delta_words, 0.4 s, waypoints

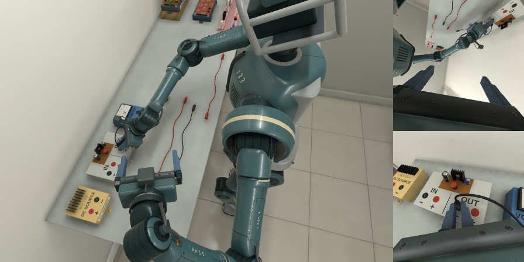R -356 840 436, -69 70 -18, -26 -1 96, 12. L -140 512 227, -16 41 90, -99 -8 -14, 110. Base. Camera 909, -5 86 51, 100 5 0

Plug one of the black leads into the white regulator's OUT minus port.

R down 15 tipright 1 close 12 L right 0 B500500500
